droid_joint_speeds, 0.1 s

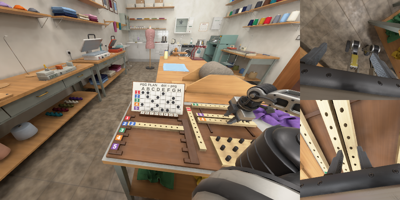R joints 91 130 -98 109 -101 65 -66, 185 -630 61, 25 -23 -94, -70 63 -34, 36. L joints -29 129 39 127 119 -74 55, 333 228 183, 0 0 -100, 0 -100 0, 110. Torso joints 346. Base. Head -36 33. Camera 112 -52 439, 68 -49 -55, -59 -81 0

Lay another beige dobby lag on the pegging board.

[0.00, -0.03, -0.23, -0.05, -0.09, -0.22, 0.04, 0.68, 0.00, 0.00, 0.00, 0.00, 0.00, 0.00, 0.00, 0.00, 0.000, 0.000, 0.000, 0.00, 0.00, 0.00]
